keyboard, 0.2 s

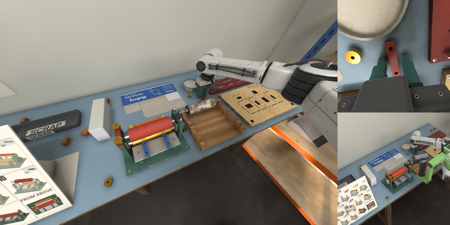R 204 466 534, 0 100 0, 93 0 38, 32. Base. Head -25 50. Camera 479, 0 76 64, 100 0 0

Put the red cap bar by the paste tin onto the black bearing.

> x32
